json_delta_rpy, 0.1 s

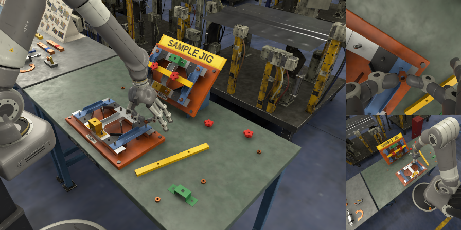R 492 -211 95, 2 -9 -100, 25 -96 9, 12, tips 0 -20 158, 30 96 176, 0 15 161, -30 94 176. Base. Camera -243 -761 812, 69 40 -60, 50 -86 1

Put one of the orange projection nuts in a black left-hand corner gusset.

{"arm": {"position": {"x": -0.5, "y": 1.1, "z": -2.0}, "rotation": {"roll": 1.1, "pitch": 0.1, "yaw": 0.0}, "grip": 0.00}}
